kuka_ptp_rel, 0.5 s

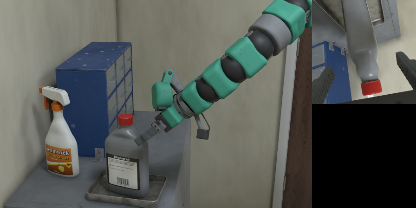R joints -33 16 -11 18 -44 15 97, 665 383 1093, 73 -18 -66, 24 97 1, 97. Torso joints 419. Camera 488 1411 1547, 14 -93 -34, -99 -15 -1

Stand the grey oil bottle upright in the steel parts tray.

PTP_REL {A1 -1.71, A2 -1.05, A3 -0.36, A4 0.59, A5 1.92, A6 0.37, A7 0.24}
GRIP(100.4)
